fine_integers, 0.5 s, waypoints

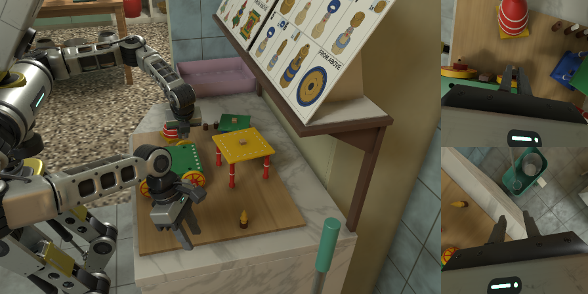R 486 -363 146, 31 -14 -94, -42 -91 0, 36. L 482 130 99, -4 42 -91, 100 10 0, 12. Base. Camera 490 -916 775, 9 81 -58, 99 -12 -1
48601,-36311,14616,29530,-6587,5220,3580,48190,13043,9876,-18711,-20633,-4161,1170,0,0,0

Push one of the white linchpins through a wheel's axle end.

48601,-36307,14612,29529,-6585,5218,3580,48185,13029,8774,-18718,-20630,-4149,14,-3,1,0
